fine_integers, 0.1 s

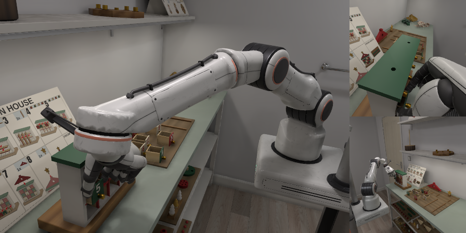R 562 484 1011, 39 -1 -92, -4 -100 -1, 25, tips 21 35 177, 21 99 178, 9 64 89, -14 61 80, -32 59 72. Base. Camera 232 948 1427, 27 -88 -38, -94 -32 7
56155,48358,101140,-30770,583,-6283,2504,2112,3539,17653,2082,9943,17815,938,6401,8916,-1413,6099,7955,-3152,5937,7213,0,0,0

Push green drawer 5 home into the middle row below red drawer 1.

56114,48399,101070,-30751,529,-6287,2553,2114,3435,17652,2084,10044,17814,940,6405,8908,-1429,6130,7939,-3056,5940,7266,7,0,0
